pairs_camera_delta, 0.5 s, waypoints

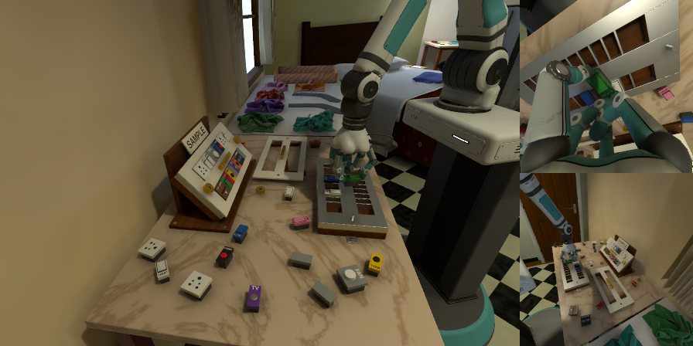R 249 7 775, 4 86 52, -100 4 1, 35, tips 0 -44 147, -20 7 91, 9 13 147, -9 13 147, 14 4 117. Base. Camera 1294, -5 -86 -51

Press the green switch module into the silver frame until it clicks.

position x=+26 y=+29 z=-33 rotation rx=-0.2 ry=+8.8 rz=+5.0 grip=-15 thumb thumb_x=+0 thumb_y=+15 thumb_z=-4 index index_x=+0 index_y=-1 index_z=+2 middle middle_x=+0 middle_y=-10 middle_z=-4 ring ring_x=+0 ring_y=-8 ring_z=-3 little little_x=+3 little_y=+2 little_z=-5
